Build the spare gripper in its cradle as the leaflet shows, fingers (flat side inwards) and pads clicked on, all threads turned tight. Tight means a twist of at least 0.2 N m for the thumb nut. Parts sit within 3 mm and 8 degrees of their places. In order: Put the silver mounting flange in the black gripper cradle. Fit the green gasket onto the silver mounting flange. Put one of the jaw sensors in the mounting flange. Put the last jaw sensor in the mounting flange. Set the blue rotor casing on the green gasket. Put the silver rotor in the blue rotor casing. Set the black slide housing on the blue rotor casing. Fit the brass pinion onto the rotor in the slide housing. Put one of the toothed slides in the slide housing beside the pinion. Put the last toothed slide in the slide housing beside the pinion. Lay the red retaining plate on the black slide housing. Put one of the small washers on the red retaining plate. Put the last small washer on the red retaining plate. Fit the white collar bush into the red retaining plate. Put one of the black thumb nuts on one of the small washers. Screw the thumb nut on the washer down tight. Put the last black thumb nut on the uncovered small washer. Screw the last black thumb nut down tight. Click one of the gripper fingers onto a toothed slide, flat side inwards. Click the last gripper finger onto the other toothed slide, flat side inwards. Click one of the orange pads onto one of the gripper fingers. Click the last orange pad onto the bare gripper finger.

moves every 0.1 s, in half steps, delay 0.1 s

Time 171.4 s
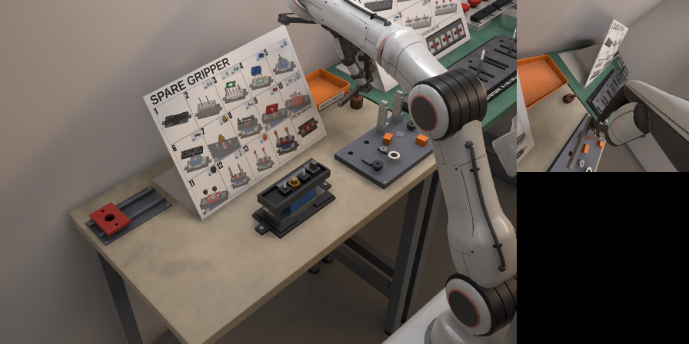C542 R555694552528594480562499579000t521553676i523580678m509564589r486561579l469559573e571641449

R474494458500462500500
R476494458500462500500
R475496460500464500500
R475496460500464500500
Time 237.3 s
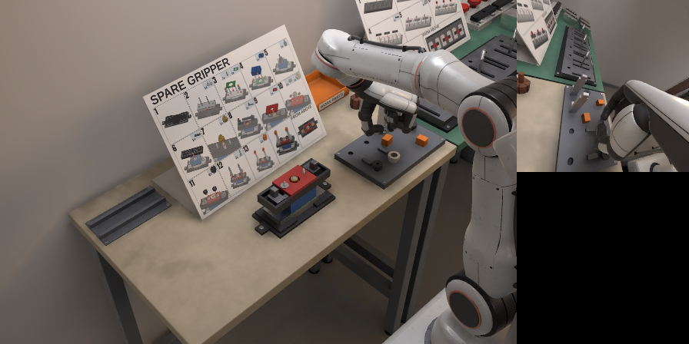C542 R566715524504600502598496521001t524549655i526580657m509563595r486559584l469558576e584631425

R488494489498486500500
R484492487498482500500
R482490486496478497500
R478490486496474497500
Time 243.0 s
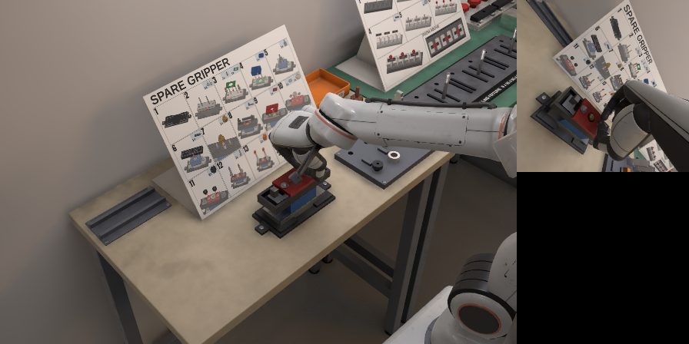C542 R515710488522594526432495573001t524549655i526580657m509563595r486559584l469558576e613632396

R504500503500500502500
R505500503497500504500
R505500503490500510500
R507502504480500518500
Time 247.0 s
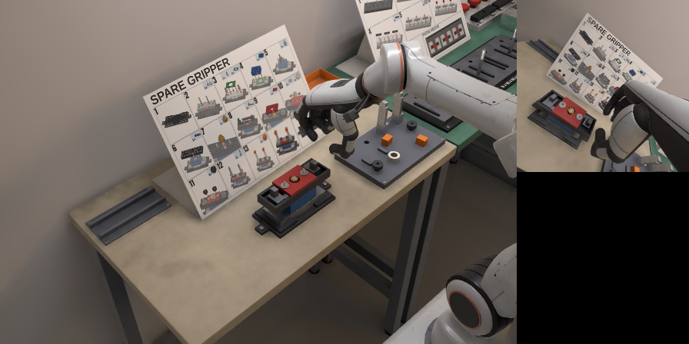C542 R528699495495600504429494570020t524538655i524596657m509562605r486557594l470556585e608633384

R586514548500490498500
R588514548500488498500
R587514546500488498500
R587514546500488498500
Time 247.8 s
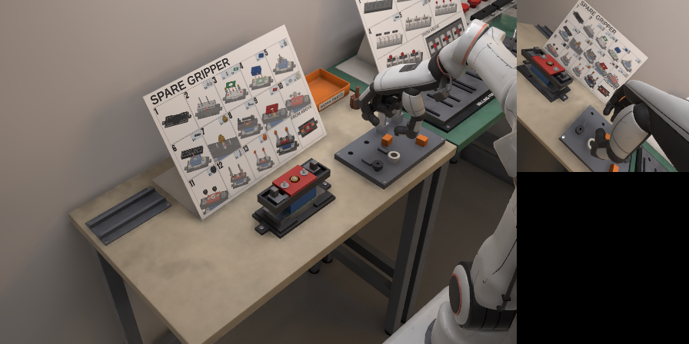C542 R565705515493600504418493556020t524538655i524596657m509562605r486557594l470556585e593630395

R531544516498496498500
R515544507
R504536501
R500524498
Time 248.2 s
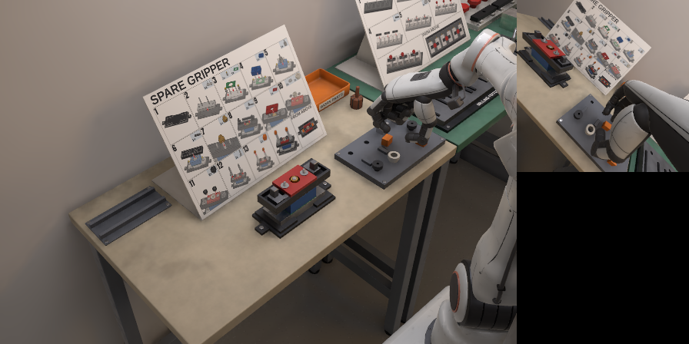C542 R571714518494600503416493554020t524538655i524596657m509562605r486557594l470556585e593629404

R500512498
hold
R500500500
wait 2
R500508498
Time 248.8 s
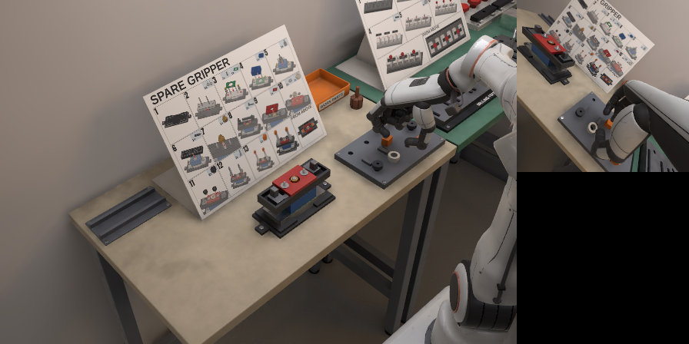C542 R571717518494600503416494554020t524538655i524596657m509562605r486557594l470556585e593629405

R498516498
R498522500
R498524500502500498500
R498528500
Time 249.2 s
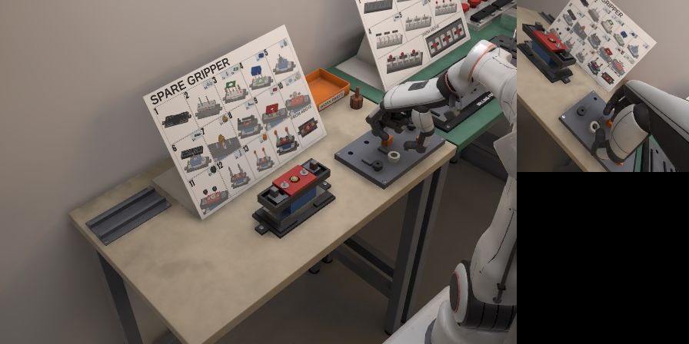C542 R571720518494600503416494554020t524538655i524596657m509562605r486557594l470556585e593629405

R496528497
R498524500
R500522498
R500516500
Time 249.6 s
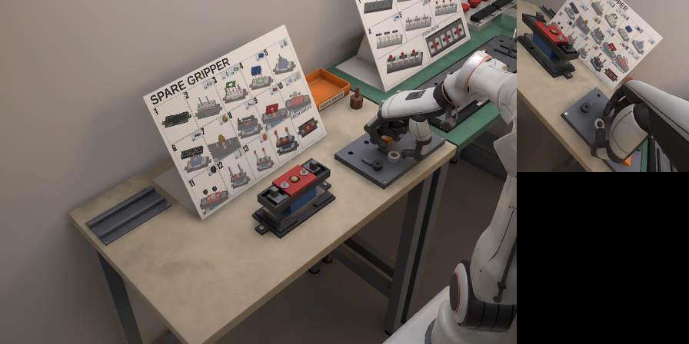C542 R570726518495600504416494554020t524538655i524596657m509562605r486557594l470556585e593629407

R500512500
R500508500
R500506498
hold
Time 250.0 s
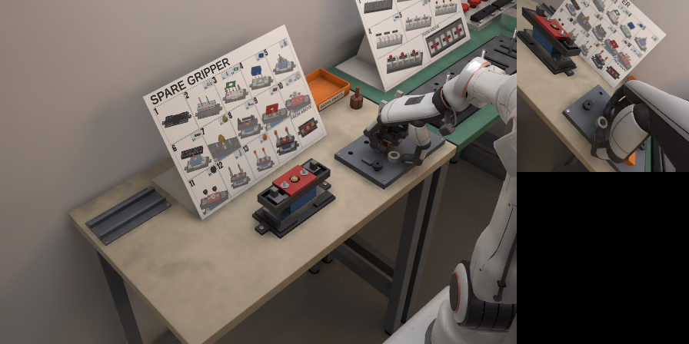C542 R570729518495600504416494554020t524538655i524596657m509562605r486557594l470556585e594629408

hold
hold
Rt501504500i501495500
hold
Ri501495500
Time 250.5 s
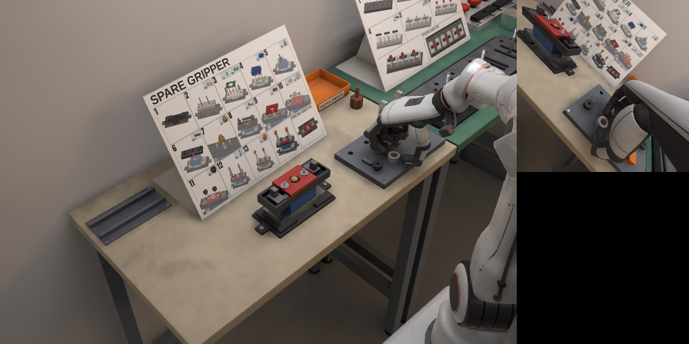C542 R570729518495600504416494554017t524539655i524594657m509562605r486557594l470556585e594629408

Rt500502500i500495500
Rt500502500i500495500
Rt500502500i501495500
Rt499499499i500499499
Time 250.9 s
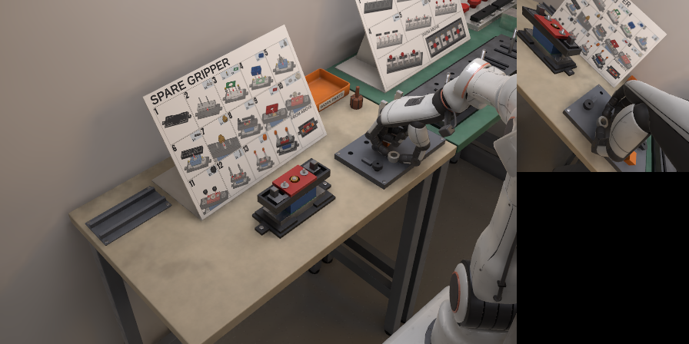C542 R570729518495600504416494554011t525542655i525589657m509561605r486557594l470556585e594629408

Rt500501498i500497498m500500498r500501497l501500498
Rt500502498i500497498m500500495r500500496l501501496
Rt501505499i501496499r500500496
Rm500500495r500500496l501501496
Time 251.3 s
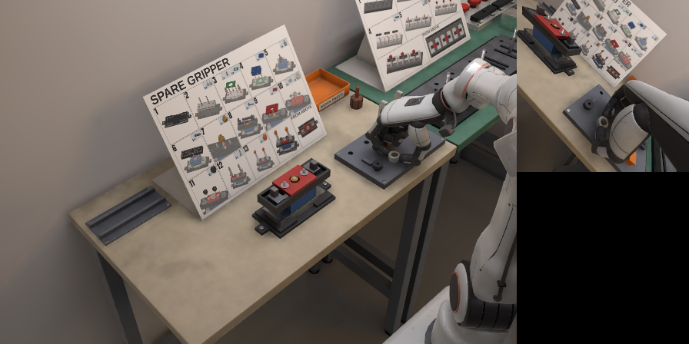C542 R570729518495600504416494554011t524542654i525588656m509562602r486557591l470556582e594629408

Rm500500496r500500496l501501497
Ri500496499m500500496r500501496l500501497
R500496500m500500496r500501496l500501497
R500492500m500500496r500501496l500501497
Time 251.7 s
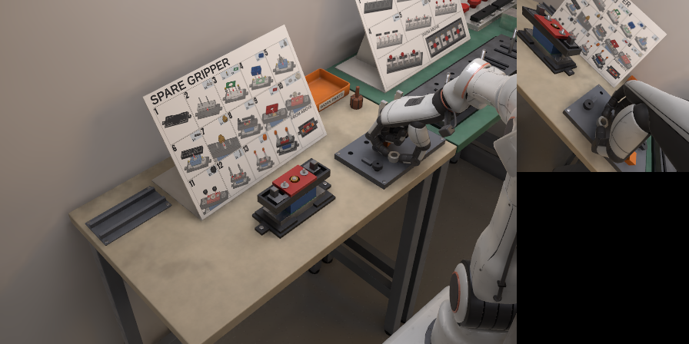C542 R570729518495600504416494554010t525543655i525588657m509562596r486558586l470558578e594629408

R500486500
R500478500m500501497r499502498l500500498
R500468498
R500458498
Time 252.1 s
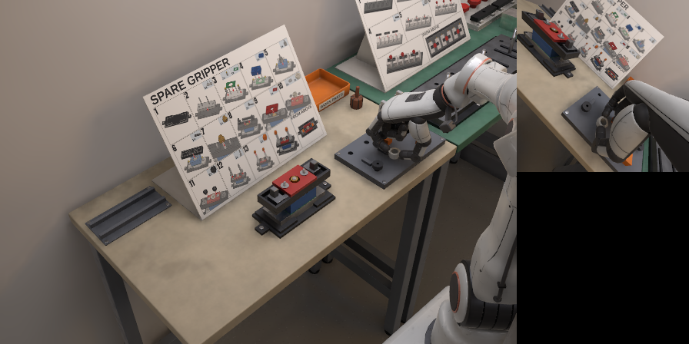C542 R570727518495600504416494554011t525543655i525588657m509562593r486558583l469558575e593629407

R500456500
R500458500
R502468500
hold
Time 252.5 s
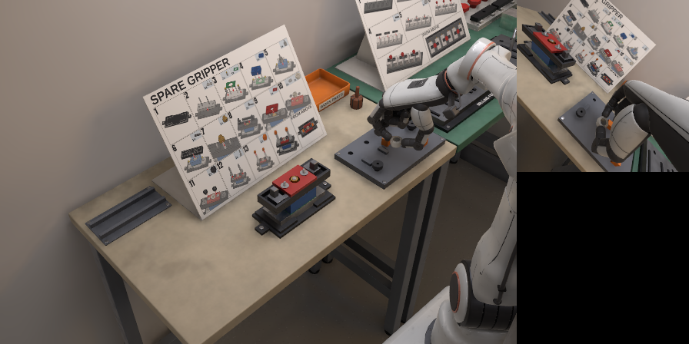C542 R570717518495600504416494554011t525543655i525587657m509563591r485560582l469558575e593629404

R500498500
hold
hold
hold
R493496495
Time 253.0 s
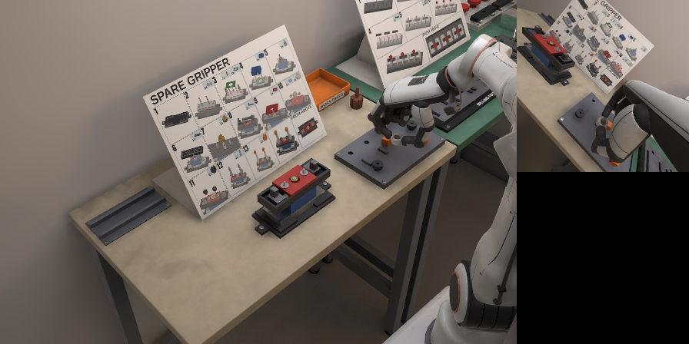C542 R570716518495600504416494554011t525543655i525587657m509563591r485560582l469558575e593629403

R485494491
R476490485
R467488481
R458484475
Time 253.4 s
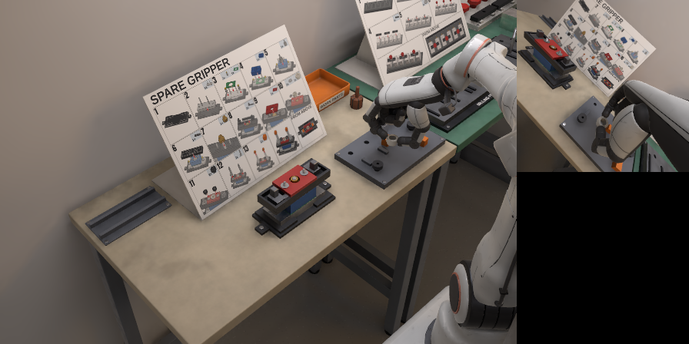C542 R566714516495600504416494554011t525543655i525587657m509563591r485560582l469558575e593629401

R451484472
R442480466
R434476462
R427474457502500502500
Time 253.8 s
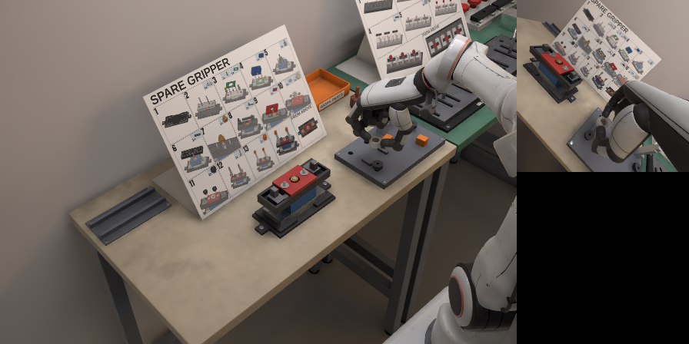C542 R555711509496600504416494554011t525543655i525587657m509563591r485560582l469558575e594630394

R421472454
R420472451
R418472453
R420472453
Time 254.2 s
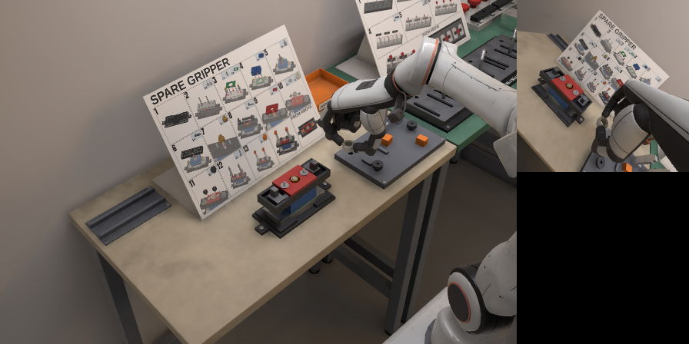C542 R537705499495600504416494554011t525543655i525587657m509563591r485560582l469558575e600632386

R421472456502500502500
R427474459
R434478462
R442486466
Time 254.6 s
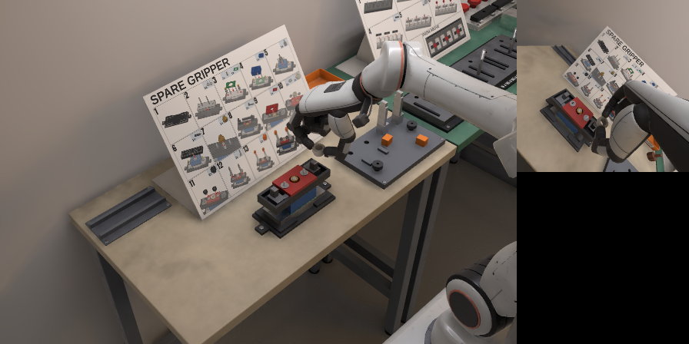C542 R521699490496600505416493555011t525543655i525587657m509563591r485560582l469558575e607633385

R449498469
R462514478
R474530485
R487534493
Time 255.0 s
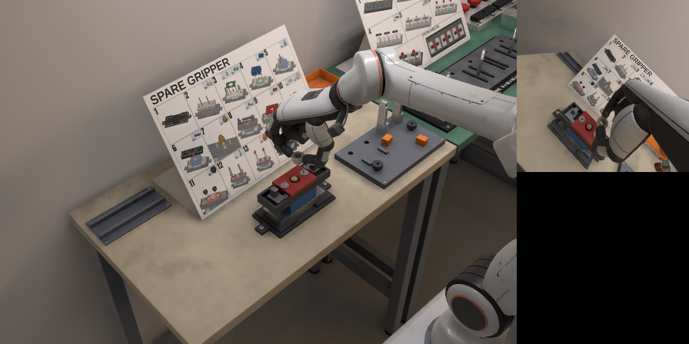C542 R511701484495600505416493555011t525543655i525587657m509563591r485560582l469558574e610632389

R495532497
R500524500
R502518500500500500500
R502508500
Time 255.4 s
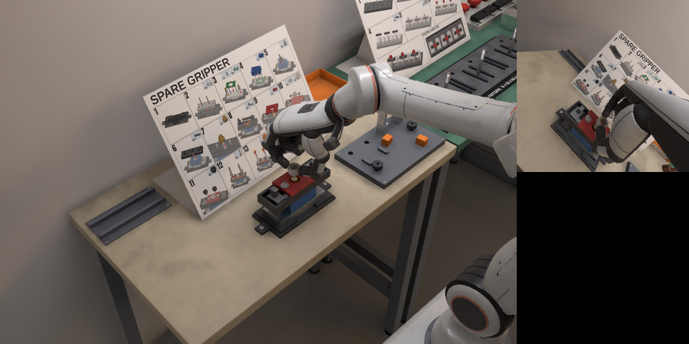C542 R509707484495600505416493554011t525543655i525587657m509563591r485560582l469558574e610632390

hold
hold
hold
R502504500
R502506498
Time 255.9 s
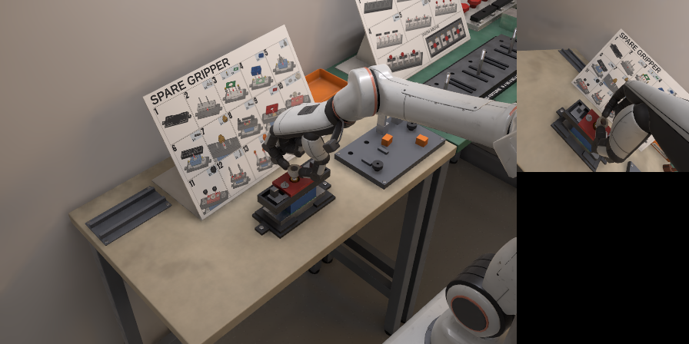C542 R509708484495600505416493554011t525543655i525587657m509563591r485560582l469558574e610632390

R502508498
R502506498
R502508500
R502506500
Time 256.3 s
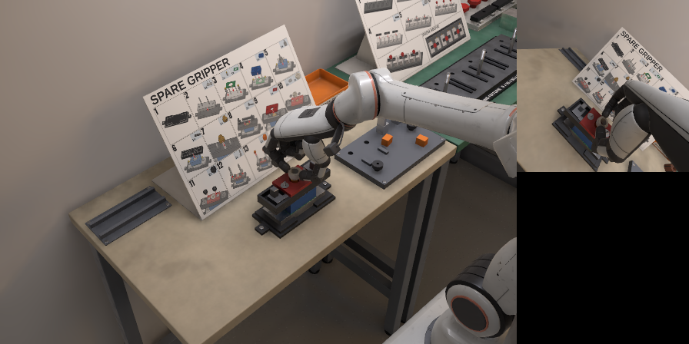C542 R510709483495600505416493554011t525543655i525587657m509563591r485560582l469558575e610632390

R500506500
R500506500
R500506500
R502504500
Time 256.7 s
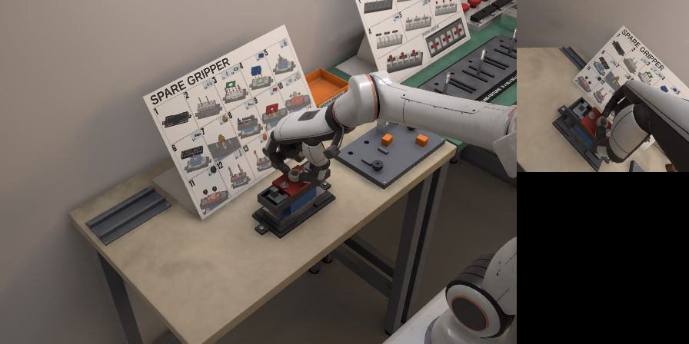C542 R510711483495600505416493554011t525543655i525587657m509563591r485560582l469558574e610632390

hold
R504504503
R502504502
hold
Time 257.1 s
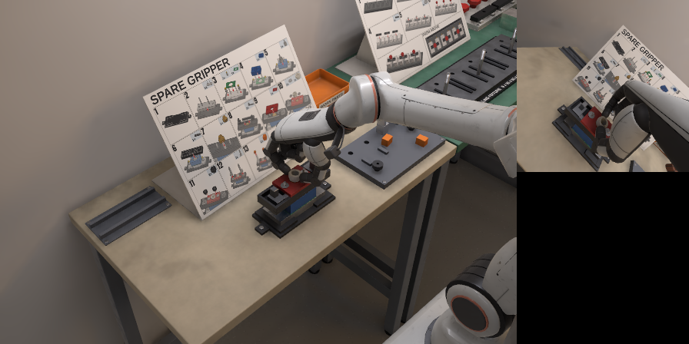C542 R510711484495600505416493554011t525543655i525587657m509563591r485560582l469558574e610632390

R496500497
R497498495
R501498496t500503499i501495497m500501500r500501499
R504500499
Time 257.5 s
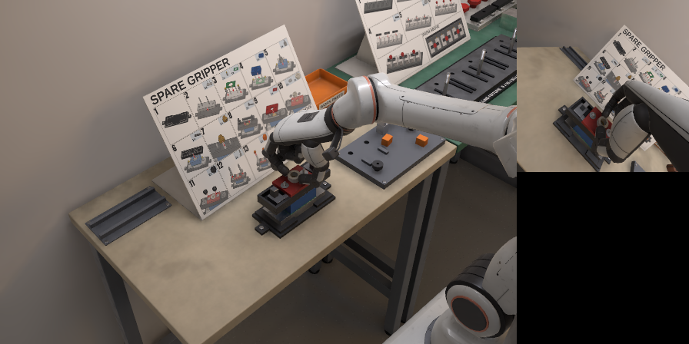C542 R509712483495600505416493554011t525543655i525587657m509563591r485560582l469558574e610632390

hold
R504502503
hold
R500504502
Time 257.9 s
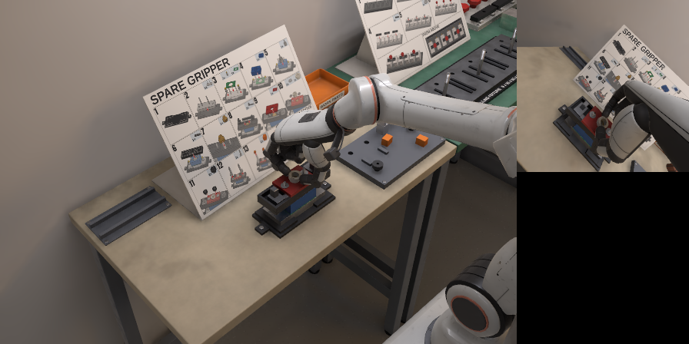C542 R510712483495600505416493555012t525542655i525587656m509564591r486560582l469558574e610632390

R500504500
R500504500i500497499
R502504500
hold
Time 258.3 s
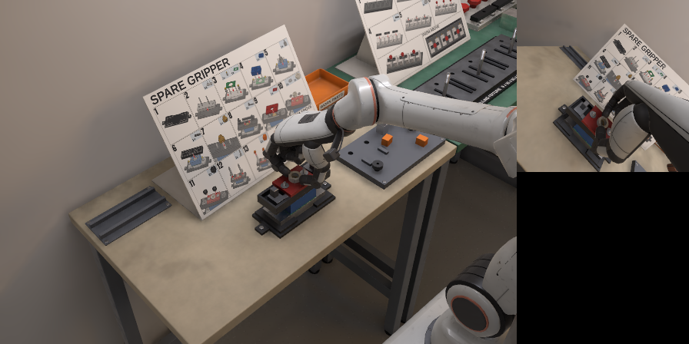C542 R510713483495600505416493554012t525542655i525587656m509564591r486560582l469558574e609632390

R500504500
R500504500
R502500500
hold
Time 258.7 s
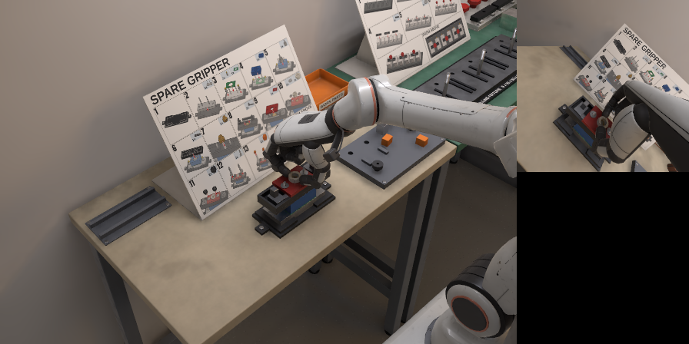C542 R510713483495600505416493555012t524542654i525587656m509564591r486560582l469558574e609632390

hold
R500500500
hold
hold
